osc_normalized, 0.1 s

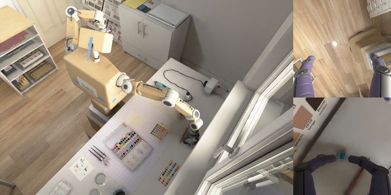R 73 -813 22, -22 -14 -97, -54 84 0, 25, tips 0 -21 130, 0 21 131. L 370 291 192, 0 0 -100, -34 -94 0, 126, tips 0 75 146, 0 -74 147. Base. Camera -535 -820 1406, 45 31 -84, 60 -80 2

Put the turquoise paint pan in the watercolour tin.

[-0.003, -0.003, -0.031, 0.000, 0.000, 0.000, 0.60, 0.000, 0.000, 0.000, 0.000, 0.000, 0.000, 0.000, 0.000, 0.000, 0.000, 0.000, 0.000, -1.00, 0.000, 0.000, 0.000, 0.000, 0.000, 0.000, 0.000, 0.000, 0.000]
